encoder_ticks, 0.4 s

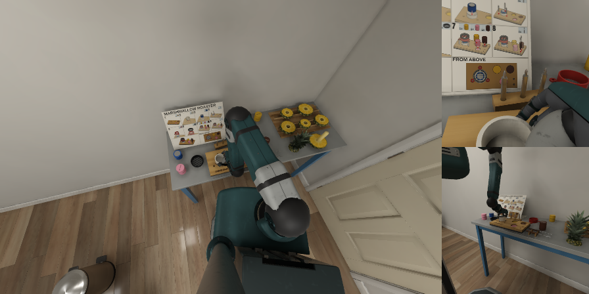R joints -26 80 118 -68 49, 432 224 931, 11 56 -82, 98 -19 0, 45, tips 15 5 125, 15 85 125, 7 45 63. Torso joints 938. Base. Camera 6 180 1871, 48 5 -87, 10 -100 0
1748,2962,3394,1276,2610,45,15,5,125,15,85,125,7,45,63,938,0,0,2048

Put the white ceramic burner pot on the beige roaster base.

1747,2968,3386,1276,2614,30,16,25,123,17,65,123,7,44,63,938,0,0,2048
